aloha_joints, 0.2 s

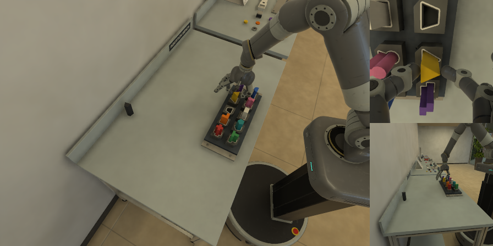R joints 17 40 -30 117 26 38 -65, 407 -328 107, 0 -1 -100, 95 -30 0, 32, tips 0 -29 175, 30 98 176, 0 26 177, -30 95 176. Torso joints 883. Base. Camera 567 410 927, 7 -52 -85, -98 -19 3
[0.302, 0.690, -0.531, 2.038, 0.450, 0.661, -1.132, 0.21, 0.000, -0.029, 0.175, 0.030, 0.098, 0.176, 0.000, 0.026, 0.177, -0.030, 0.095, 0.176, 0.883, 0.000, 0.000, 0.000]

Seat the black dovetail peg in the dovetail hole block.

[0.290, 0.670, -0.546, 2.039, 0.427, 0.681, -1.123, 0.23, 0.000, -0.030, 0.175, 0.030, 0.118, 0.163, 0.000, 0.029, 0.178, -0.030, 0.115, 0.165, 0.883, 0.000, 0.000, 0.000]
